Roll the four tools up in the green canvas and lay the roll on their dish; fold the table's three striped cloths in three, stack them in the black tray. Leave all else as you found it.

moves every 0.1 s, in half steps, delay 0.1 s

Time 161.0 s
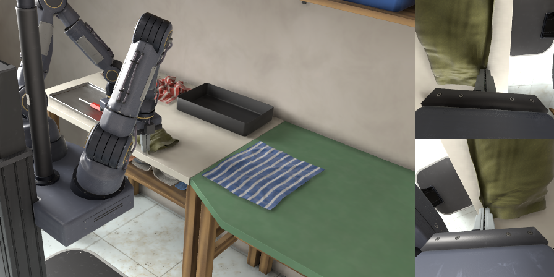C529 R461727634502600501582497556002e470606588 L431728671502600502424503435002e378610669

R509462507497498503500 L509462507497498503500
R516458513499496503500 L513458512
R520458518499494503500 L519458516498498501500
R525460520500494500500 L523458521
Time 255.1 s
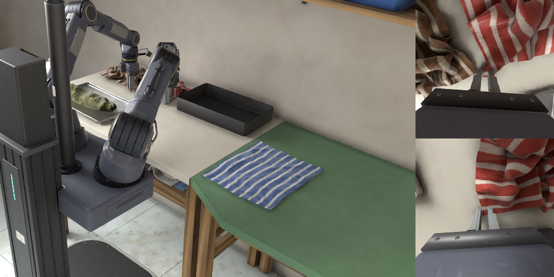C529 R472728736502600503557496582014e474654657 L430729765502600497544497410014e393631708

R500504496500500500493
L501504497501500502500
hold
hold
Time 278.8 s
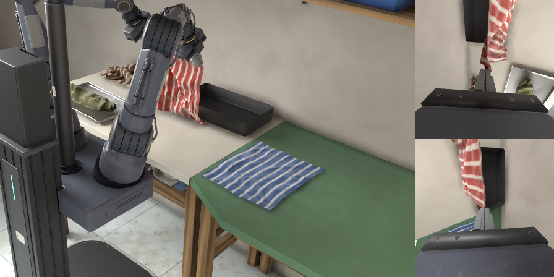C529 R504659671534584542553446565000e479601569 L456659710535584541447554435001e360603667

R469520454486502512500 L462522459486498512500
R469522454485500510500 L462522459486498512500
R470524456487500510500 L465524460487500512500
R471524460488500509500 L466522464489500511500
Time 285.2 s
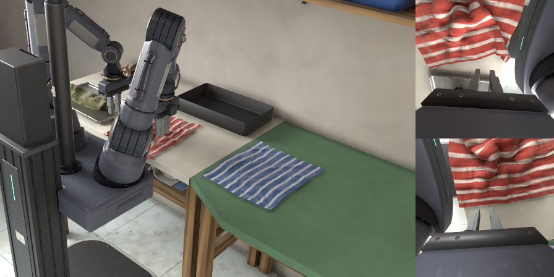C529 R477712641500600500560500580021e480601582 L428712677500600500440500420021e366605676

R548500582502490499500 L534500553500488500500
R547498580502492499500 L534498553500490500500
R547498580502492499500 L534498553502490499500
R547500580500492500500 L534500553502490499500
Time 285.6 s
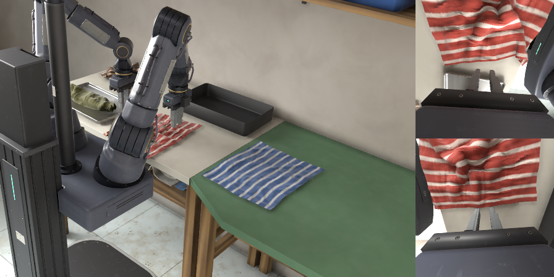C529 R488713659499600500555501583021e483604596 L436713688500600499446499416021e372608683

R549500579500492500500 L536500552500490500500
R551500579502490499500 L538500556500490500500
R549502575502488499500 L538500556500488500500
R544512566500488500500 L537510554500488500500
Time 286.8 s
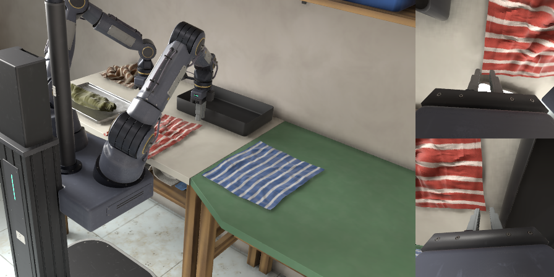C529 R508722690498600497539504592021e493622626 L452722712499600496462496407021e388621700

hold
R499506498 L498506501e499508509
R499514496 L498514501e502512510
R499520496 L497518499e504510509
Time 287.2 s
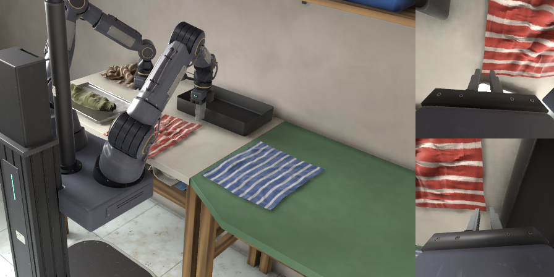C529 R508722689498600497539504592021e493622626 L452723713499600496463496407021e388621701

R498520494501500497500 L497516497
R498518494 L496516500
R499514496 L496516500
R499510496 L497512499
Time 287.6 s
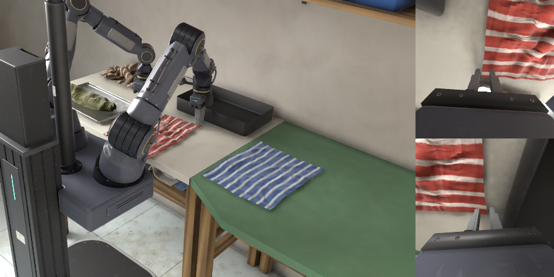C529 R508727689499600497539503592021e493623627 L452727713499600496462496407021e389623702

R499506498 L497506499502498499500
hold
hold
hold
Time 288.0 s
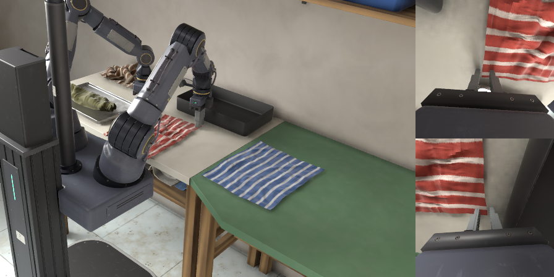C529 R508728689499600497539503592021e494624628 L451728713499600497463497407021e389623703

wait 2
R499500498 L501500497500502500500
R499502496499500503500 L501504497
R499506496 L499504498
R499506498 L499504498
R499506498 L499504498
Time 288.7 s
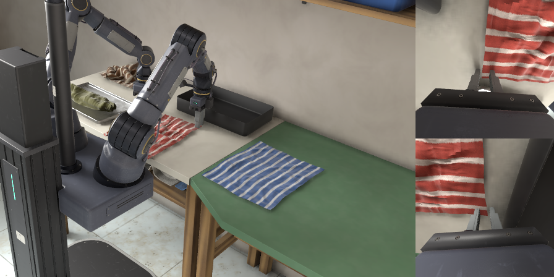C529 R508729689498600497539504592022e494624628 L451729713499600497462497407021e390624703

hold
hold
R499504498500500500495 L499504498501500502496
hold
L499504498500500500500
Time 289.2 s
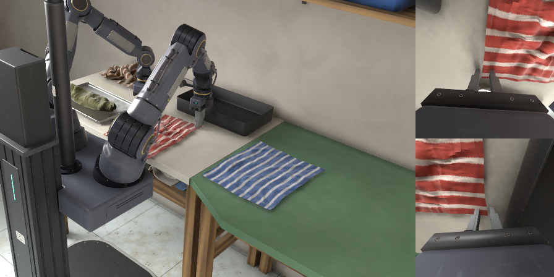C529 R508729689498600496539504592022e494625628 L451729713499600497462497407021e390624703

hold
L499502498
hold
R499504498502500499496 L499504498500500500495
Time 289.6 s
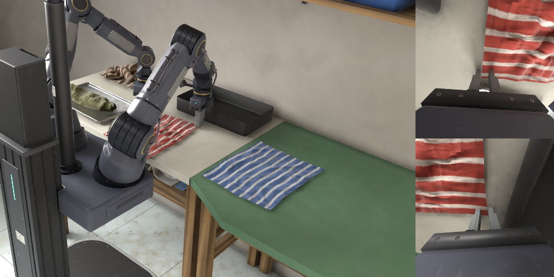C529 R507729689498600496539504592017e494625628 L451729712499600497462496407018e390624703

hold
R499504498500500500493 L497502499500500500493
R499504498500500500493 L497502499500500500493
hold
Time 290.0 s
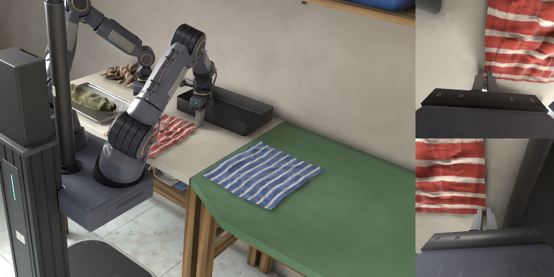C529 R508728689498600497539503592007e494624628 L452729713499600497462496407005e390624703

L499504496
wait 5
L499502496
hold
hold
L499504498
hold
hold
hold
hold
R500506496
hold
L499502496
R499504496
L499504496
hold
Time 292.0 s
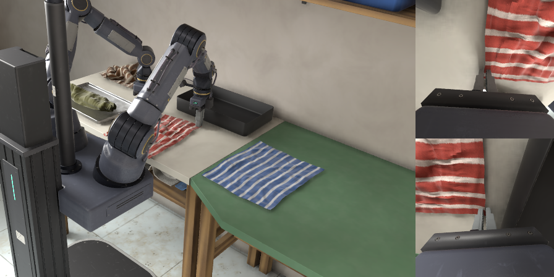C529 R508728689498600497539503592006e494624628 L452729713499600497462497407005e390624703

hold
R500506496
hold
L499502498
R499504496
L499504498
hold
hold
R500506496
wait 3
R499504496
hold
hold
R500506496
L499502496
hold
R500504496
L499504498
hold
hold
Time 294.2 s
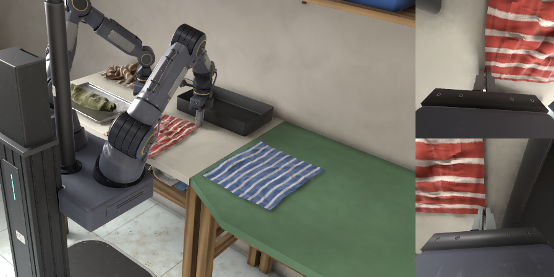C529 R508728689498600497539503592005e494624628 L452729713499600497462496407005e390624703

R499506496
hold
hold
hold
R500504496
hold
L499502498
R499506496
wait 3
R500504496
R500502496 L499500496
hold
R499500496 L499498498
R499498496
R499496496500500500495 L499496498500500500495
R499494498 L499492498
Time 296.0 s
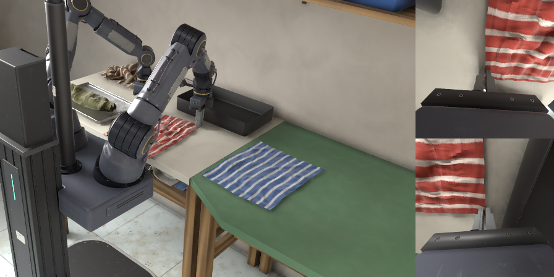C529 R508728689498600497539503592005e494624628 L451728713498600497462496407004e390624703

R499490498 L499490498
R499486498 L499486498
R499484498 L499484498
R499480498 L499480498
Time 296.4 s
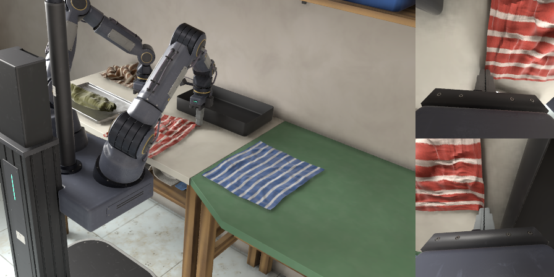C529 R508727689498600497539503592001e494623627 L451727713498600497462496407000e389623702

R499480498 L499480498
R499488498
L499494498
hold
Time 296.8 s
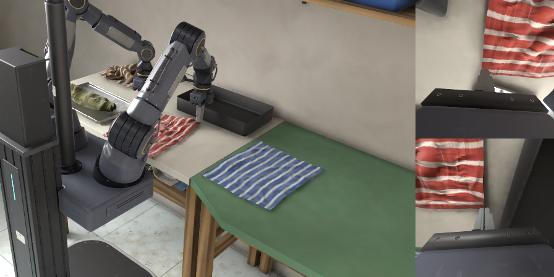C529 R507723688498600497539503592001e494622626 L451723712498600497462496407000e388621701

L499498498500500500526
L499500498502504499500
L499500498504510499500
R499498498 L502500495504508499500
L505502491502504499500
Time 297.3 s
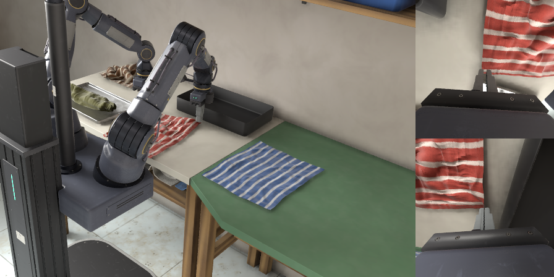C529 R507723689498600497539503592001e494622626 L451723712499600498460497409013e388621701

L503506492
L500510496
L499514498
L499514498
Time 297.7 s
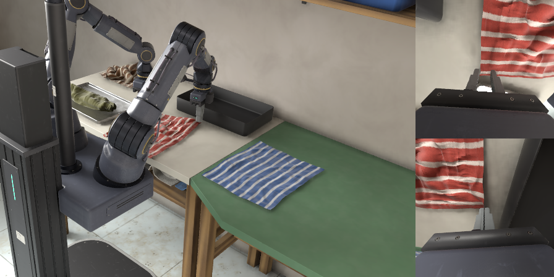C529 R507723688498600497539503592001e494622626 L452725711499600498458498409026e389622701

L499512498
L499510498
L499506498
hold
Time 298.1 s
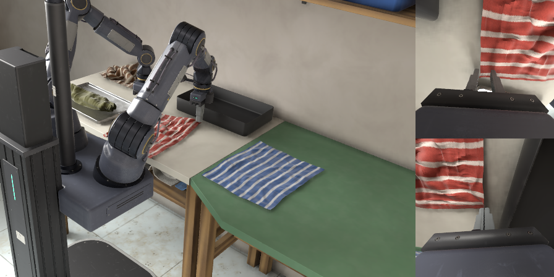C529 R507723689498600497539503592001e494622626 L452727711499600498458498409026e390623702

hold
L499500498
L499504498
L499508498
L499506498
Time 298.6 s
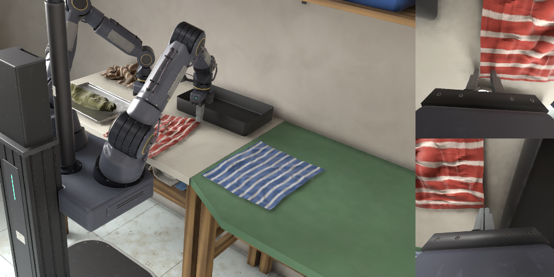C529 R507723688498600497539503592001e494622626 L452728711499600498458498409026e390623702

L499506498
hold
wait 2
L499504498501500497496
hold
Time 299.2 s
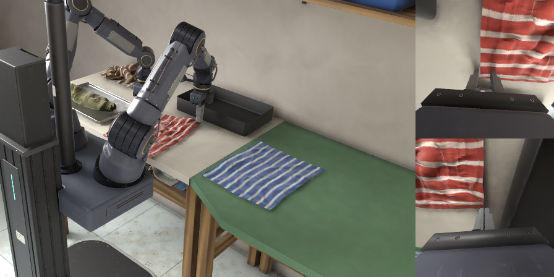C529 R507723688498600497539503592001e494622626 L452729711499600498458498409026e390623703

L499504498500500500500
hold
hold
hold
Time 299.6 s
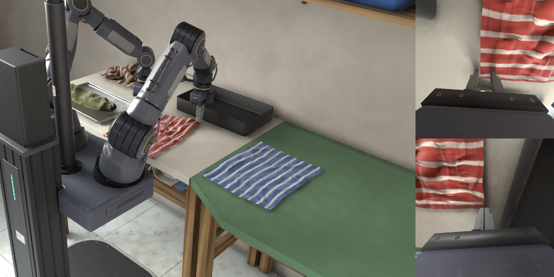C529 R507723688498600497539503592001e494622626 L452729711499600498458498409026e390623703

hold
hold
L500504500502500499495
hold
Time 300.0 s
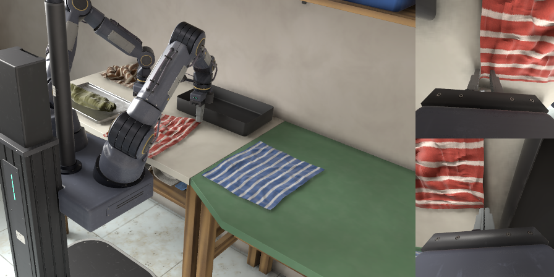C529 R507723688498600497539503592001e494622626 L452729711499600498458498409018e390623703

hold
hold
L498504501500500500496
hold
hold
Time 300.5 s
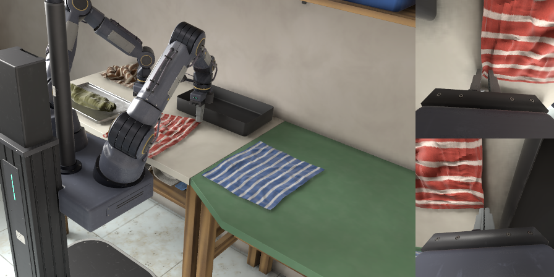C529 R507723688498600497539503592001e494622626 L452729711499600498458498409015e390623703

hold
L497504499502500499493
L497504499502500499493
hold
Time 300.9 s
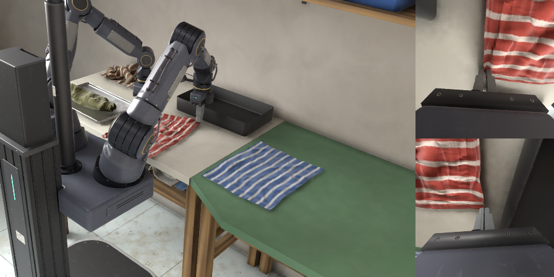C529 R507723688498600497539503592001e494622626 L452729711499600499458498409006e390623702

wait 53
L499502498
L499504498
L498504501500500500495
hold
hold
hold
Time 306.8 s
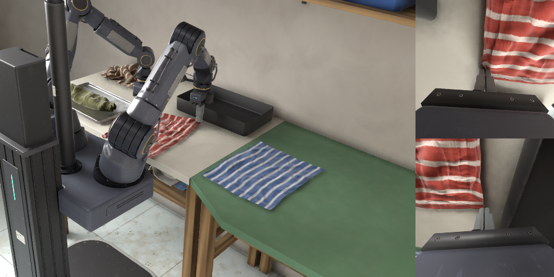C529 R507723688498600497539503592001e494622626 L452729711500600499458498409002e390623702

hold
L499502498
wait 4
L497500499
hold
L499498498
L499494498
L499490498
L499484498
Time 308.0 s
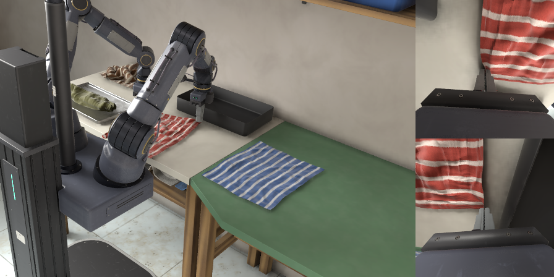C529 R508723689498600497539503592001e494622626 L452728711499600499458499409002e390623702

L499482498
L499484498
L499486498
L500490500
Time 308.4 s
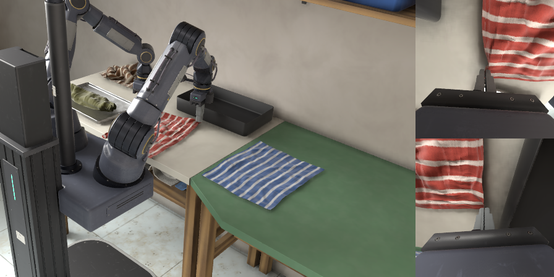C529 R507723688498600497539503592001e494622626 L452725711499600499458499409002e389622701

hold
L499498498
hold
hold
R500488494502504499500 L503486501502502499500
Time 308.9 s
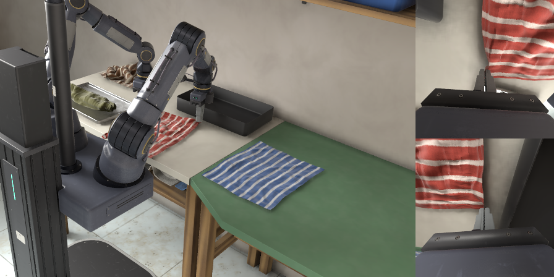C529 R507723688498600497539503592001e494622626 L452724711499600499458499409002e388621701

R500474489504508499500 L506472504502506499500
R499460486505510496500 L509458505504510499500
R500450483505512496500 L509448507503512497500
R498442479505516496500 L512438508503514497500
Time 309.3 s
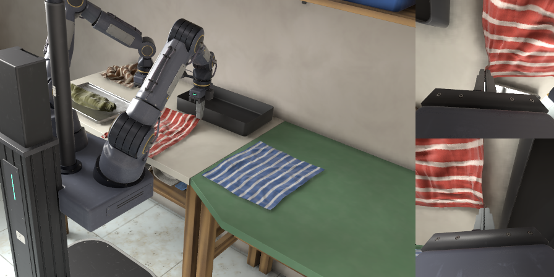C529 R507717686500600500544500590001e492619622 L454718712500600500453501412002e387620699

R498436479505516496500 L512434508506514498500
R499432481509514494500 L513430506509512494500
R501430480512512493500 L513430506512510493500
R499432481513510490500 L513430506513508490500
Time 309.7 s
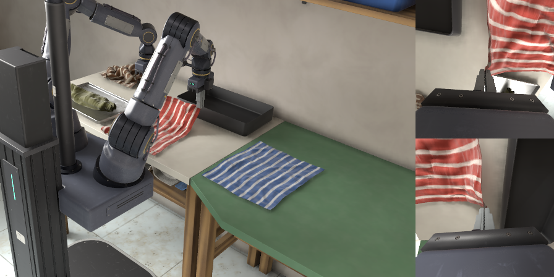C529 R507704683504600505554494584001e489611613 L456704714504600505445506417002e384616695

R498434484513510490500 L512432504515508490500
R499430486515508490500 L512430504515508490500
R499428486515508490500 L512430504515508490500
R500428489515508490500 L510428504515508490500
